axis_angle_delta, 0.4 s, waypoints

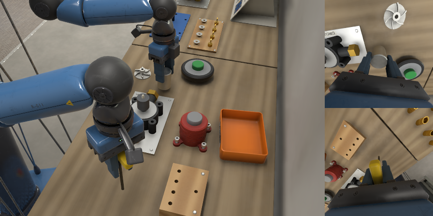R 476 -128 159, 0 0 -100, -52 -86 0, 22. L 411 302 63, 5 -2 -100, 21 98 0, 43. Base. Camera 692 -474 711, -25 67 -70, 93 36 2

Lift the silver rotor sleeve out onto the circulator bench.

right position: 0.0 0.0 0.0; gripper: 0.0
left position: 0.0 0.1 -1.5; rotation: 0.73 -0.68 0.06 0.3; gripper: 3.3
base: 0.0 0.0 0.0
